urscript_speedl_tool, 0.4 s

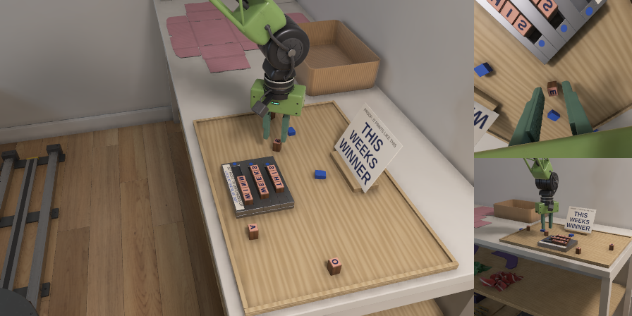R 86 599 766, 0 100 -1, -95 0 30, 30. Camera 651, 0 65 76, 100 1 0

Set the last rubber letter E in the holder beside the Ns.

speedl(in_tool([-0.030, -0.005, 0.008, -0.01, -0.01, 0.11]), a=5)
rq_move(182)
